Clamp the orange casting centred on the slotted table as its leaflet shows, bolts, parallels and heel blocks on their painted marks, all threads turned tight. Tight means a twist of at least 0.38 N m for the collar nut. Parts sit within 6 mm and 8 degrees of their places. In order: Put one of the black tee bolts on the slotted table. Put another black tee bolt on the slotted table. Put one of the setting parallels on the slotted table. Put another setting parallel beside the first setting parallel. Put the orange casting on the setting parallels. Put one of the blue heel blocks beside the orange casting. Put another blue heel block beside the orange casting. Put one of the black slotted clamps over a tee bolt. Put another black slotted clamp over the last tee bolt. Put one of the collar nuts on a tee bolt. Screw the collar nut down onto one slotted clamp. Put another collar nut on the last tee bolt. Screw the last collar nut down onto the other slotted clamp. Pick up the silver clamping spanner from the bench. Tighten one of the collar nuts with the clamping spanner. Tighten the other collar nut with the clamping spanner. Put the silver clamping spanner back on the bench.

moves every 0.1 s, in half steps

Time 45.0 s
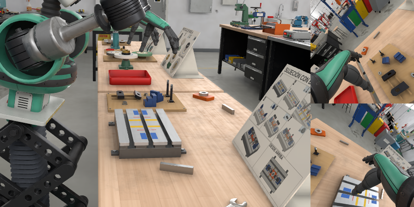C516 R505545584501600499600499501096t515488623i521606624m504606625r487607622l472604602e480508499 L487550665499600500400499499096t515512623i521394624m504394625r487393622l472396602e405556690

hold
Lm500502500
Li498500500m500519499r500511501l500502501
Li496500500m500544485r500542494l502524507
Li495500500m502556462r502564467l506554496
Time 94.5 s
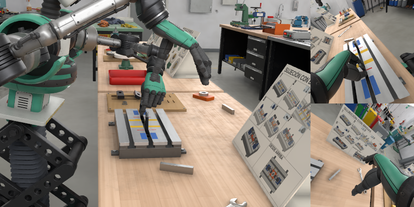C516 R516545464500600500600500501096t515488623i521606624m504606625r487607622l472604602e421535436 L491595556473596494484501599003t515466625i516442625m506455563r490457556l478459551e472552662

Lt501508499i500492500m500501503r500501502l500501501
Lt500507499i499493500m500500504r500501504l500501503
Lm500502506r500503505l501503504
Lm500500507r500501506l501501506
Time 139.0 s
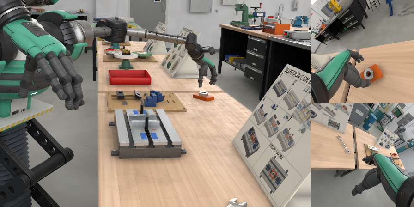C516 R454545413500600500593500464096t515488623i521606624m504606625r487607622l472604602e356535422 L563594672500600503426502433070t515496625i524411626m506411625r490460566l479461559e459536655

L494514501498502500500
L488526501496502500500
L486536502496504500500
L490544503
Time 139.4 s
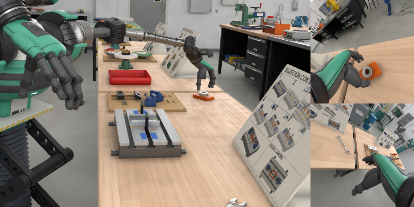C516 R454545413500600500593500464096t515488623i521606624m504606625r487607622l472604602e356535422 L561599672500600500425500434070t515496625i524411626m506411625r490460566l479461559e457537657

L494544503
L498540500
L500532500
L500522500
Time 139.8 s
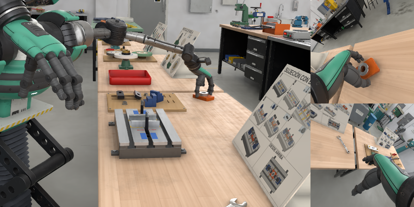C516 R454545413500600500593500464096t515488623i521606624m504606625r487607622l472604602e356535422 L561607672499600500424499435070t515496625i524411626m506411625r490460566l479461559e458538656

L500512500
hold
hold
L500500500
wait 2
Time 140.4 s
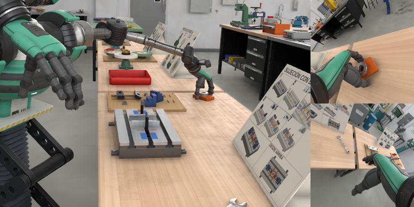C516 R454545413500600500593500464096t515488623i521606624m504606625r487607622l472604602e356535422 L561609672499600500424500435070t515496625i524411626m506411625r490460566l479461559e458539656

hold
Lt500498500i500501500m500503500
Lt500495500i500504500m500505500
hold
Lt500496500i500504500m500505500
Lt500496500i500504500m500505500
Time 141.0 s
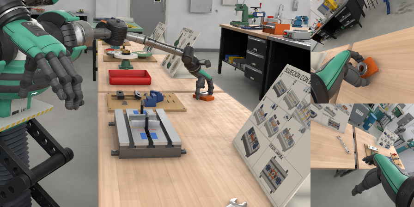C516 R454545413500600500593500464096t515488623i521606624m504606625r487607622l472604602e356535422 L561609672499600500424500435060t515491625i524415626m506416625r490460566l479461559e458539656

Lt500496500i500504500m500505500
Lt500496500i500504500m500505500
Lt500496500i500505500m500505500
Lt500501500i500505500m501500500
Lt500494499i500503499m500503499
Lt501477496i499510498m500511497r500500498l500500498
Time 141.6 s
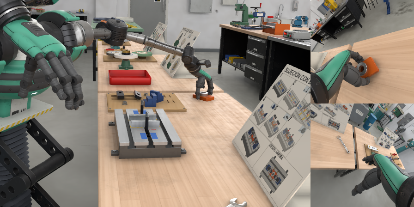C516 R454545413500600500593500464096t515488623i521606624m504606625r487607622l472604602e356535422 L561609672499600500424500435053t515488624i524420625m506420625r490460566l479461559e458539656

Lt503461490i499517497m499518495r500500497
Lt504457487i498520496m499521494l501500497
Lt504457487i498522496m499522494r500500497
Lm500523493r500500497l501499498
Lt504457486l501499498
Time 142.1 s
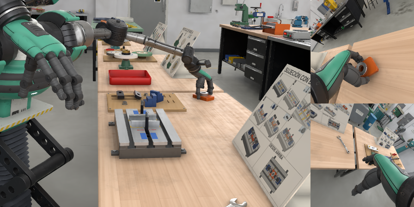C516 R454545413500600500593500464096t515488623i521606624m504606625r487607622l472604602e356535422 L561609672499600500424500435049t515486624i523421625m505421625r490460562l479461556e458539656

Lr500500497l500500498
Ll500500498
L500492500
L500482500r500499497l500499498
L500462500
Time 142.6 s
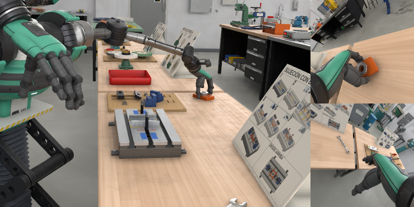C516 R454545413500600500593500464096t515488623i521606624m504606625r487607622l472604602e356535422 L561608672499600500424499435049t515486624i523421625m507421625r490460559l479460553e458539656

L498440500
L498422498r500499499l500499499
L498412498
L498412496
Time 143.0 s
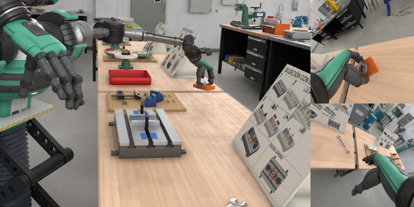C516 R454545413500600500593500464096t515488623i521606624m504606625r487607622l472604602e356535422 L560594672500600500424500435049t515486624i524421625m507421625r490459557l478459552e456538658

L497412490498502500500r499499499
L489422473498504500500
L476434449500506500500
L462456424500508500500
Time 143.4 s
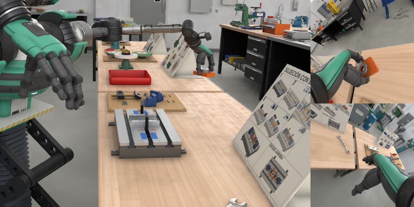C516 R454545413500600500593500464096t515488623i521606624m504606625r487607622l472604602e356535422 L558579667500600500423500436049t515486624i524421625m507421625r490458556l478458551e453537659

L454476407500512500500
L451492397500514502500
L449498394498514502500
L450498391498512500500
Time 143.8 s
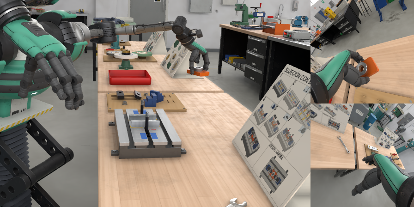C516 R454545413500600500593500464096t515488623i521606624m504606625r487607622l472604602e356535422 L548576648500600500418500443049t515486624i524421625m507421625r489458556l478458551e447540662

L448500392498512500500
L448500392498514502500
L449500394498514502500
L448498392498514502500
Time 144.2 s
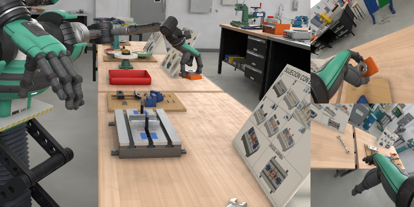C516 R454545413500600500593500464096t515488623i521606624m504606625r487607622l472604602e356535422 L539576630500600500414500449049t515486624i523421625m507421625r489458556l478458551e445540663

L448498392498514502500
L448500392498514502500
L448500392500514500500
L448500392500514500500
